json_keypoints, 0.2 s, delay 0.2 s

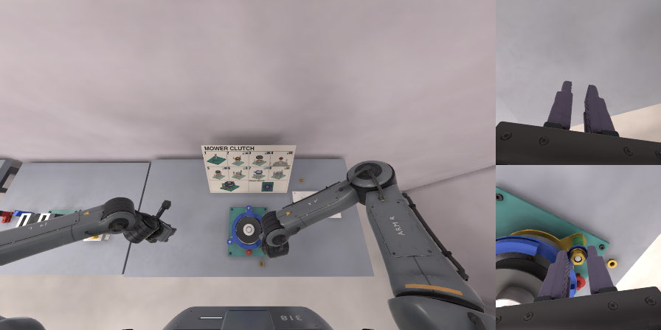R 190 -90 104, 0 0 -100, -79 -61 0, 26. L 239 326 158, 0 0 -100, -50 -87 0, 20. Base. Head 0 67. Camera 218 0 902, 39 0 -92, 0 -100 0
{"right": {"points": [190.1, -89.7, 224.3, 208.6, -75.5, 104.4, 172.2, -103.7, 104.2]}, "left": {"points": [239.3, 326.0, 277.8, 229.1, 308.6, 157.8, 249.3, 343.7, 157.8]}, "base": [0.0, 0.0, 0.000], "head": [-0.001, 1.169]}

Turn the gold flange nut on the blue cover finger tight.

{"right": {"points": [190.5, -89.8, 224.7, 191.2, -66.5, 104.7, 190.2, -112.6, 104.6]}, "left": {"points": [239.4, 326.3, 277.6, 229.1, 308.9, 157.6, 249.4, 344.0, 157.6]}, "base": [-0.1, 0.0, 0.000]}
